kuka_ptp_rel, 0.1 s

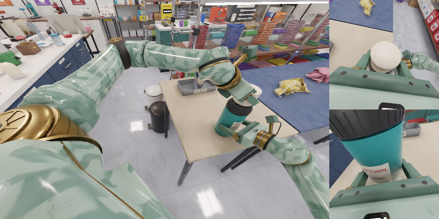R joints 55 20 -50 86 -105 46 -58, 592 49 65, 29 90 -32, 95 -30 1, 85. L joints 107 40 -89 115 -141 60 36, 594 49 222, 65 -49 -58, -60 -80 0, 64. Torso joints 233. Base. Camera 172 55 467, 51 47 -72, 68 -74 0

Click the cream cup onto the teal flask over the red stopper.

R: PTP_REL {A1 0.08, A2 -0.06, A3 -0.01, A4 -0.12, A5 0.01, A6 0.04, A7 -0.03}
R: GRIP(74.7)
L: PTP_REL {A1 0.12, A2 -0.05, A3 -0.93, A4 -0.06, A5 -0.41, A6 -0.80, A7 0.86}
L: GRIP(54.4)
